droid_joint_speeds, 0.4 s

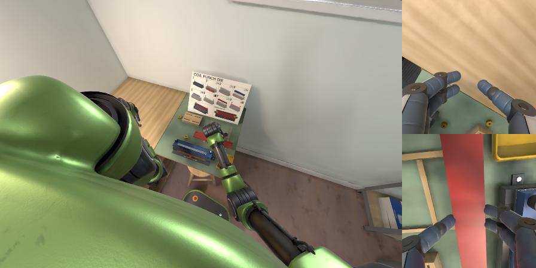R joints -49 21 77 -26 -67 -138, 492 177 74, 1 0 -100, -98 -17 -1, 39, tips 0 -28 144, 12 29 146, -12 29 146. L joints 64 8 109 16 -80 159, 319 636 157, 0 0 -100, 77 64 0, 25, tips 0 22 146, 12 -20 146, -12 -21 147. Torso joints 683. Base. Head 30 60. Camera 91 36 872, 43 25 -87, 50 -87 0

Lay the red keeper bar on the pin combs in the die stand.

[-0.38, 0.04, 0.21, -0.12, -0.40, 0.22, 0.80, 0.000, 0.000, 0.000, 0.000, 0.000, 0.000, 0.000, 0.000, 0.000, 0.00, 0.00, 0.00, 0.00, 0.00, 0.00, 0.80, 0.000, 0.000, 0.000, 0.000, 0.000, 0.000, 0.000, 0.000, 0.000, 0.000, 0.000, 0.000, 0.000, 0.00, 0.00]
